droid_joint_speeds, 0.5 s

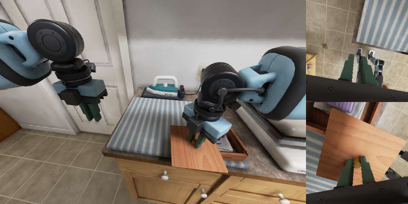R joints 146 29 -102 112 -69 83 -49, 439 -95 972, 0 0 -100, -79 -61 0, 17. L joints 143 52 -87 115 112 -103 65, 431 236 1043, -1 0 -100, -1 -100 0, 15. Torso joints 353. Base. Head 8 35. Camera 220 13 1271, 81 12 -58, 15 -99 0

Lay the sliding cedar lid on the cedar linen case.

[0.15, 0.60, -0.02, 0.68, 0.02, 0.05, 0.04, 1.00, 0.00, 0.00, 0.00, 0.00, 0.00, 0.00, 0.00, 0.86, -0.001, 0.000, 0.000, 0.000, 0.00, 0.00]
